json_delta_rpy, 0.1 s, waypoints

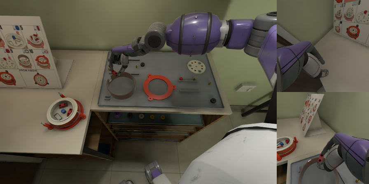R 486 -121 106, -15 48 -86, 94 34 2, 14, tips 15 28 124, 16 68 125, 7 45 63, -10 43 56. L 512 364 134, 0 0 -100, -71 -71 0, 9, tips 15 -29 124, 15 -64 125, 7 -43 74, -10 -40 66. Base. Head -29 60. Camera 131 -33 533, 44 -25 -86, -49 -87 0

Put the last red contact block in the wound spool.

{"right": {"position": {"x": -8.5, "y": 107.8, "z": 0.0}, "rotation": {"roll": -0.2, "pitch": -0.4, "yaw": 0.1}, "grip": 0.00, "thumb": {"thumb_x": 1.1, "thumb_y": 7.2, "thumb_z": -1.5}, "index": {"index_x": 0.4, "index_y": -6.8, "index_z": -1.5}, "middle": {"middle_x": 0.0, "middle_y": 0.0, "middle_z": -0.1}, "ring": {"ring_x": 0.0, "ring_y": 0.0, "ring_z": -0.1}}, "left": {"position": {"x": 0.0, "y": 0.2, "z": -0.3}, "rotation": {"roll": 0.2, "pitch": 0.1, "yaw": -0.8}, "grip": 0.09, "thumb": {"thumb_x": 0.1, "thumb_y": 0.1, "thumb_z": 0.0}, "index": {"index_x": 0.0, "index_y": 0.4, "index_z": 0.0}, "middle": {"middle_x": -0.1, "middle_y": -0.1, "middle_z": -0.2}, "ring": {"ring_x": 0.0, "ring_y": 0.0, "ring_z": -0.2}}, "base": {"forward": 0.0, "left": -0.4, "turn_left": 0.0}, "head": {"pan": -0.5, "tilt": -0.7}}
